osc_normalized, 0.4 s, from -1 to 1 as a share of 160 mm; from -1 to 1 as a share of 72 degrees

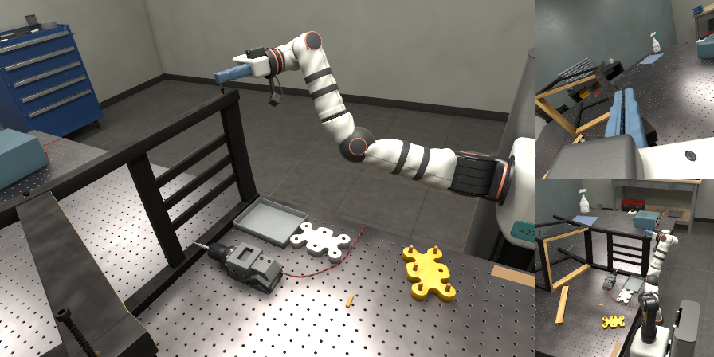R 250 -708 367, 87 -49 -3, -49 -86 -15, 3. Camera 876 -182 627, -68 -47 -56, -51 86 -10

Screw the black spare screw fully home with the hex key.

[-0.015, -0.012, -0.011, -0.025, -0.071, 0.132, 1.00]
